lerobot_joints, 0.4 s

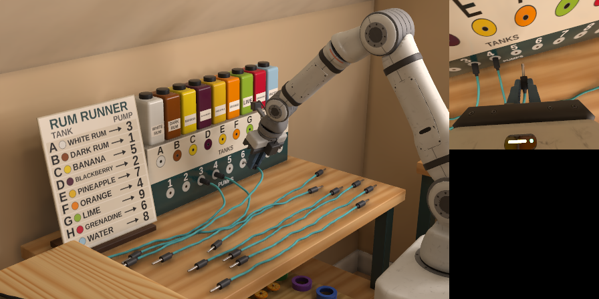R joints 6 26 108 -15 18 24, 667 -83 97, 47 -13 -87, -28 -96 -1, 14. Torso joints 389. Base. Camera -349 1429 799, 56 -76 -34, -80 -59 -1
{"j1.pos": 6.1, "j2.pos": 26.3, "j3.pos": 107.6, "j4.pos": -15.3, "j5.pos": 17.5, "j6.pos": 23.8, "grip.pos": 13, "t1.pos": 388.6, "forward.pos": 0.0, "left.pos": 0.0, "turn_left.pos": 0.0}

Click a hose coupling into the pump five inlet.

{"j1.pos": 7.9, "j2.pos": 32.3, "j3.pos": 102.8, "j4.pos": 3.7, "j5.pos": 15.3, "j6.pos": -4.7, "grip.pos": 0, "t1.pos": 388.6, "forward.pos": 0.0, "left.pos": 0.0, "turn_left.pos": 0.0}
